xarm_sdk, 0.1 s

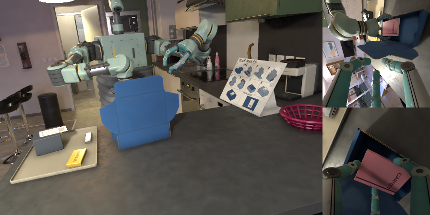R 491 -157 111, 0 -1 -100, 10 100 -1, 88, tips 0 -49 146, 49 24 147, -47 23 147. L 597 15 321, -7 -81 -58, -44 55 -71, 29, tips 0 23 147, 20 -11 146, -19 -11 146. Base. Camera 1443 -476 451, -85 43 -30, 48 87 -9
right.set_servo_cartesian([491.0, -157.1, 110.5, -179.6, -0.2, 174.4])
right.set_gripper_position(524)
right.move_thumb(0.0, -48.6, 146.5)
right.move_index(48.9, 24.2, 146.7)
right.move_middle(-46.9, 22.9, 146.8)
left.set_servo_cartesian([596.7, 15.3, 321.1, -129.3, -23.4, -167.1])
left.set_gripper_position(173)
left.move_thumb(0.0, 22.7, 146.5)
left.move_index(19.6, -11.3, 146.5)
left.move_middle(-19.3, -10.9, 146.4)
base.move(0.0, 0.0, 0.0)

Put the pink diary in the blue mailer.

right.set_servo_cartesian([500.7, -129.7, 77.4, -179.8, -0.1, 174.5])
right.set_gripper_position(435)
right.move_thumb(0.0, -45.4, 146.1)
right.move_index(30.9, 19.7, 145.6)
right.move_middle(-28.5, 18.0, 144.8)
left.set_servo_cartesian([596.6, 16.2, 320.8, -129.3, -23.2, -167.1])
left.set_gripper_position(177)
left.move_thumb(0.0, 22.6, 146.6)
left.move_index(20.2, -11.8, 146.5)
left.move_middle(-19.7, -10.9, 146.5)
base.move(0.1, 0.0, 0.0)
